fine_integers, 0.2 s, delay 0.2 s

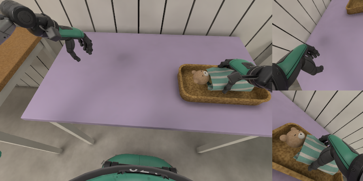R 490 -322 77, 21 0 -98, 98 3 21, 90, tips 16 -12 123, 21 93 125, 4 92 126, -13 86 122, -28 83 109. L 515 262 143, -1 0 -100, -84 54 1, 40, tips 15 -19 124, 21 -74 126, 4 -75 126, -12 -75 121, -28 -77 109. Base. Camera 131 6 497, 54 6 -84, 9 -100 -1
49014,-32178,7682,20777,21451,2202,8955,1609,-1203,12307,2069,9306,12487,390,9198,12571,-1269,8623,12172,-2784,8344,10897,51524,26239,14257,14983,-27546,-88,4030,1549,-1926,12430,2121,-7422,12554,430,-7489,12555,-1220,-7516,12133,-2773,-7691,10949,0,0,0

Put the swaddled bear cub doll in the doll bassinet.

49363,-32199,4629,20772,21429,2194,7496,1554,1085,12755,2079,7730,12506,394,8190,12459,-1193,8366,12164,-2780,8436,10891,51504,26283,14291,14983,-27546,-82,4084,1542,-1907,12430,2091,-7482,12538,432,-7494,12551,-1217,-7521,12130,-2786,-7645,10956,8,0,0
